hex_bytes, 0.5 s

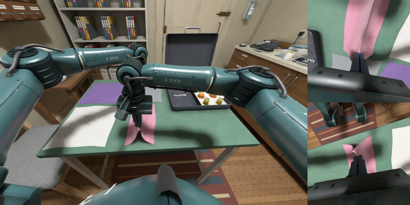R -61 324 259, 0 100 -1, -100 0 1, 2. L -61 325 442, 1 100 0, -100 0 0, 2. Base. Head 6 40. Camera 419, 0 65 76, 100 0 0

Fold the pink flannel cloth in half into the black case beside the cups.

80D7FA5E1800800800FAB80B8025DC800800800FFF800800800800800
